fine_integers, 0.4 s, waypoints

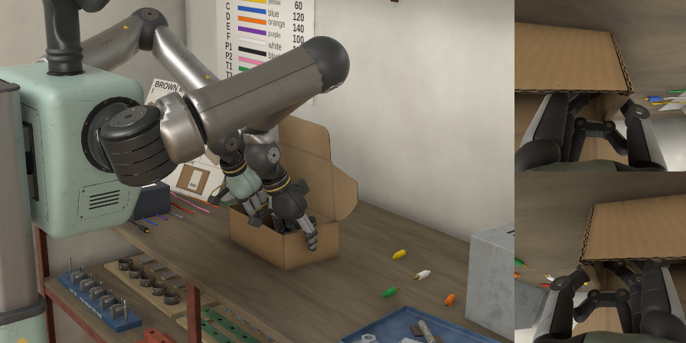R 535 -103 902, 43 -12 -90, 10 99 -8, 5, tips 0 -11 147, 23 30 148, 0 11 147, -23 -23 87. L 548 111 898, 43 9 -90, 0 100 10, 5, tips 0 16 148, 23 -6 142, 0 -6 148, -23 24 83. Base. Camera -546 -1417 1591, 56 77 -30, 81 -59 -1
53489,-10308,90218,1104,26901,-1428,527,0,-1150,14659,2303,3005,14790,0,1147,14724,-2303,-2284,8687,54814,11061,89800,250,26936,1354,492,0,1628,14787,2303,-619,14240,0,-634,14754,-2303,2445,8305,0,0,0

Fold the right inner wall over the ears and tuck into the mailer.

53548,-9872,89676,1092,26982,-1416,0,0,-215,14358,2503,3013,14787,0,486,14484,-2303,-2158,9202,54812,11279,89105,253,27070,1229,4,0,295,14325,2303,-319,14106,0,53,14472,-2303,2268,9342,-1025,-1860,8
